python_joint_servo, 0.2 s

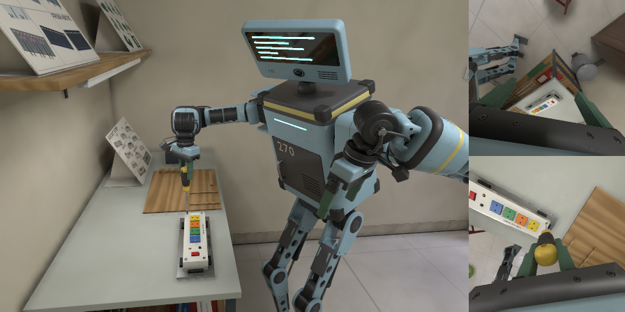R joints 93 47 -69 112 -97 102 47, 450 -218 219, 1 1 -100, 28 -96 0, 31. L joints 10 94 34 119 116 -99 -44, 341 401 363, 5 -25 -97, 98 18 0, 110. Torso joints 464. Base. Camera 881 819 715, -50 -79 -35, -85 52 2
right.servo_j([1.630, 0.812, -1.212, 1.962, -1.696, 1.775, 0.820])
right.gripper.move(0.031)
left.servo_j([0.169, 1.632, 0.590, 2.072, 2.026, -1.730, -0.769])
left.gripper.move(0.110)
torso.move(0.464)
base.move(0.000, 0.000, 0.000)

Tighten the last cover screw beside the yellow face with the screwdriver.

right.servo_j([1.629, 0.811, -1.211, 1.960, -1.696, 1.776, 0.752])
right.gripper.move(0.022)
